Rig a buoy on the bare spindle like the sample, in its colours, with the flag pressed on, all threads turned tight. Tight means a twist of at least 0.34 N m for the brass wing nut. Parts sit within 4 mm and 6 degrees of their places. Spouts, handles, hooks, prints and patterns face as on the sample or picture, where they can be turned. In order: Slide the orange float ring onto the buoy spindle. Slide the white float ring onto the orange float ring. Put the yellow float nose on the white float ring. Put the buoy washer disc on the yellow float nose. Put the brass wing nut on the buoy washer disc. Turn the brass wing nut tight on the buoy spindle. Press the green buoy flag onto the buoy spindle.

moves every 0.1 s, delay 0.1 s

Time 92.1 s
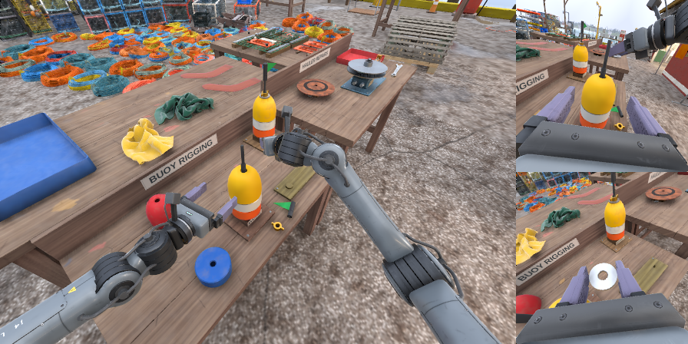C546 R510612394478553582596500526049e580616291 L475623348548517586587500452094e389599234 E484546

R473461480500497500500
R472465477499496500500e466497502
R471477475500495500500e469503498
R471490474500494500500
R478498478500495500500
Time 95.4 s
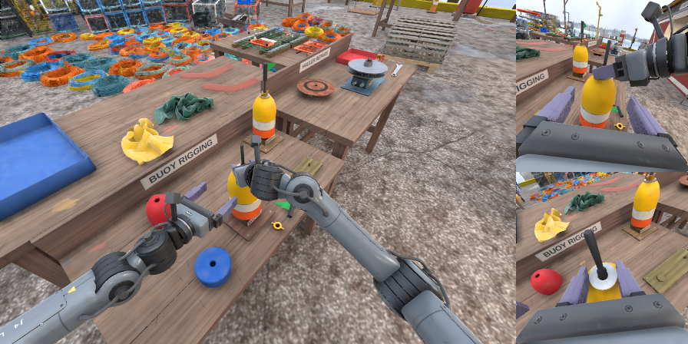C546 R489624376467553578592500539049e577623287 L475623348548517586587500452094e389598234 E484546

hold
hold
hold
hold
R502498495
R505496489
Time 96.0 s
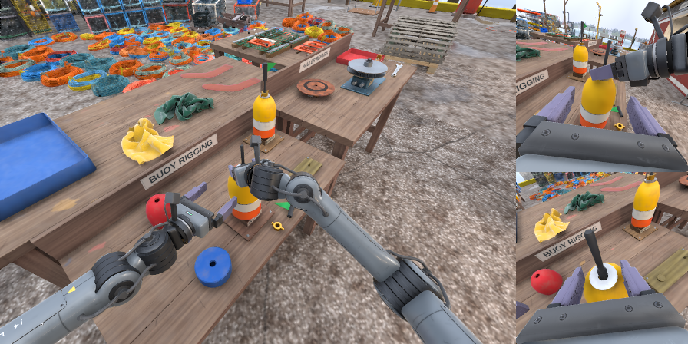C546 R489624376467553578592500539066e577623287 L475623348548517586587500452094e389598234 E484546

R508494481
R510494477
R509497480
R506499486
R503500493
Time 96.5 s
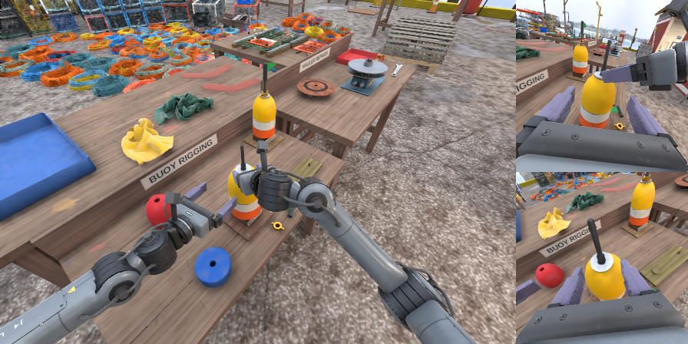C546 R493622366467553578592500539066e580627283 L475623348548517586587500452094e389598234 E484546

hold
hold
hold
R504506496499499500479
R508513492499496500500e511509489
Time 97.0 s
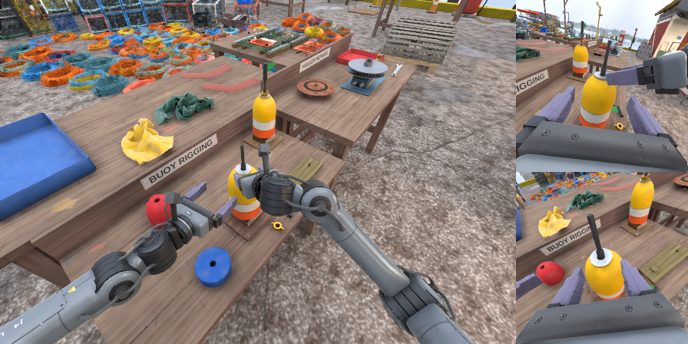C546 R494622364467553578592500540066e580628282 L475623348548517586587500452094e389598234 E484546

R514523489499493500500e522511484
R519531487499491500500e532510481
R523538488499490499500e538508478
R524543491499490499500e538504478
R522546495499491499500e534502479
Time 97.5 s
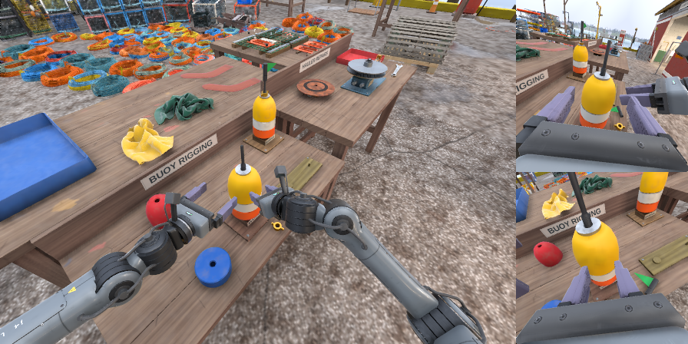C546 R504638358456555571585500553045e594634273 L475623348548517586587500452094e389599234 E484546

R521547498499492500500e527502481
R520546502499493500500
R520546504499494499500
R519543505500495500500
R516540505500495500500
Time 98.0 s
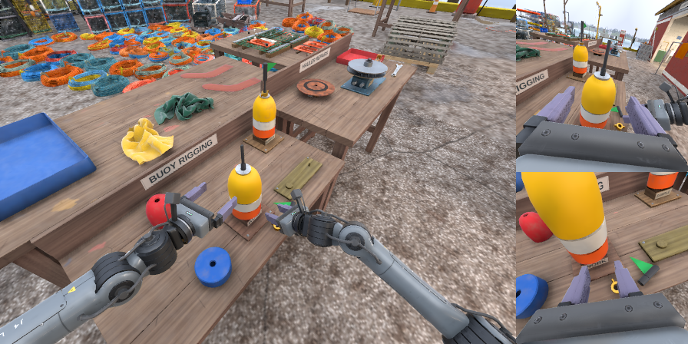C546 R515664359447557563577500564045e608634264 L475623348548517586587500452094e389599234 E484546

R512530503499496499500
R508519502
R503509501500499500500
hold
R500500500
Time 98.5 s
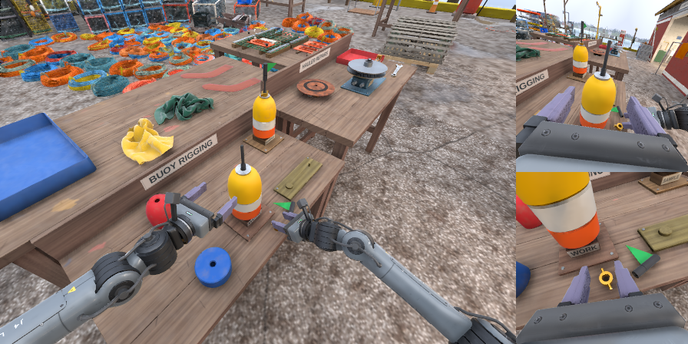C546 R520676360444557560573500568045e610634262 L475623348548517586588500452094e389599234 E484546

hold
R500500501
R499505501
R498511502
R497517503
R497520504500499500500e489507499
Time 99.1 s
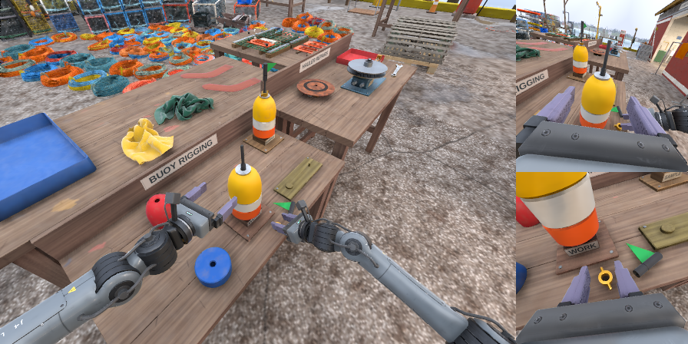C546 R519679361444557560573500568045e609635262 L475623348548517586588500452094e389598234 E484546

R498518504
R498513503
R499509502
R499507501
R499504500
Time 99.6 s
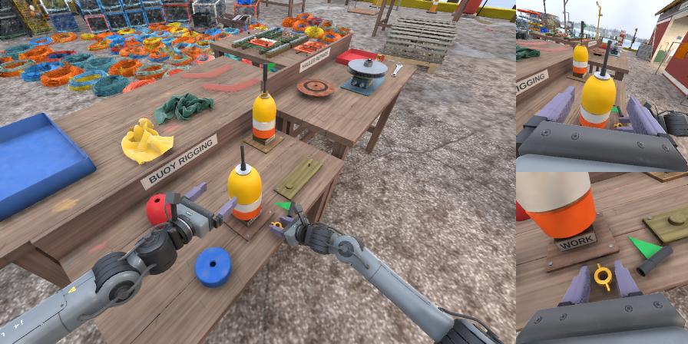C546 R518688362443557559573500569045e605637262 L475623348548517586588500452094e389599234 E484546

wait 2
R501500500500500500460
R501500500500500500460
R500500500500500500460
hold
R500500501500500500462
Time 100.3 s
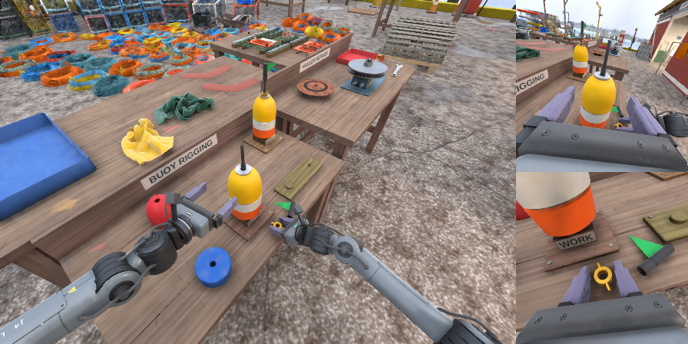C546 R518688362443557559573500569038e604638262 L475623348548517586587500452094e389599234 E484546

hold
R500500500
hold
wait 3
R500493500
R500486500
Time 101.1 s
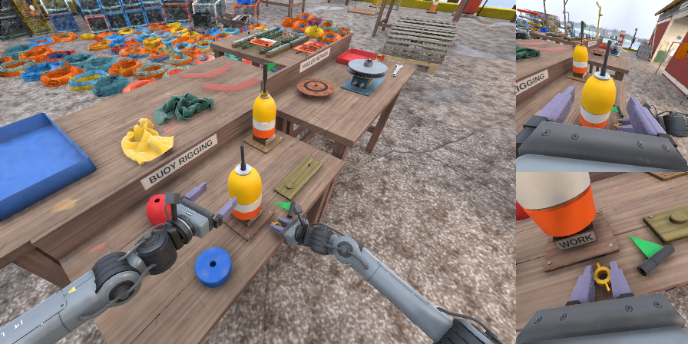C546 R518688363443557559573500569030e604638262 L475623348548517586587500452094e389599234 E484546

R500477501
R500470501
R500462500
R500455500
R499452501e505489509 L500499501
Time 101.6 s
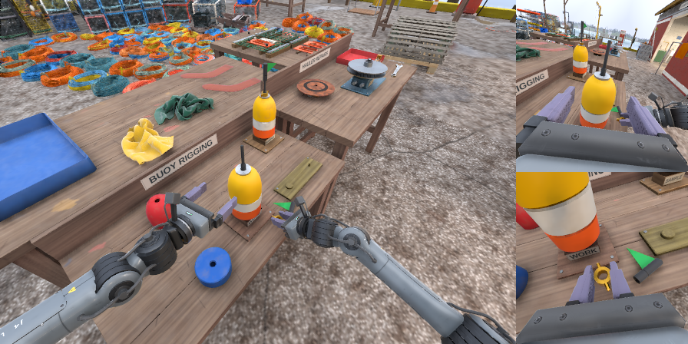C546 R518674362444557559573500569030e608634264 L475623348548517586587500452094e389599234 E484546

R499451502e502489511 L500498502
R497451504500499500500e500487516 L501495504500502500500
R497452506500498500500e497485519 L501493506500503500500
R496452509500497500500 L501490510501504500500
R494452511500497500500 L502488512501504499500
